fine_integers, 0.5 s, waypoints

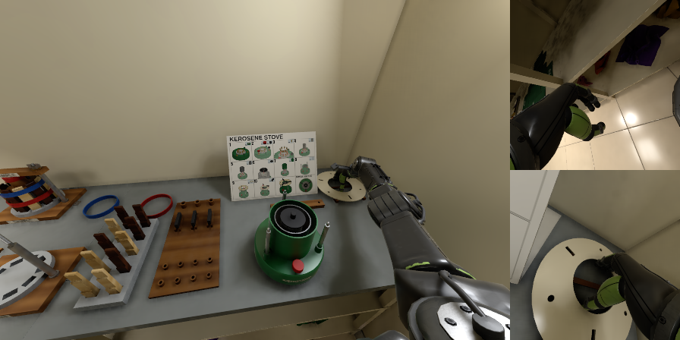R 557 -678 876, 0 0 -100, 88 -48 0, 83, tips 15 6 127, 22 103 125, 4 105 126, -12 104 122, -28 104 102. L 220 324 512, -13 20 -97, -99 6 14, 30, tips 15 -24 124, 23 -69 125, 6 -69 125, -10 -40 66, -21 -39 59. Base. Head -22 35. Camera 103 -35 1439, 76 -31 -57, -38 -93 0
55695,-67768,87571,27005,15996,-4,8337,1542,561,12713,2175,10328,12492,358,10468,12599,-1187,10432,12232,-2774,10407,10237,21991,32382,51159,-20960,22503,3612,3017,1493,-2413,12429,2332,-6912,12507,598,-6948,12515,-977,-4029,6592,-2103,-3893,5936,0,0,0,-3848,6095

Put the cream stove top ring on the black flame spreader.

55429,-67865,91278,27018,15999,67,9600,2814,-4297,10526,2100,10574,12416,352,13447,11342,-1905,13145,10929,-2765,10434,10247,22010,32358,51156,-20959,22499,3612,3053,1493,-2407,12427,2332,-6955,12508,593,-6954,12519,-984,-4025,6595,-2071,-3898,5946,-26,1,-1,-3844,6095
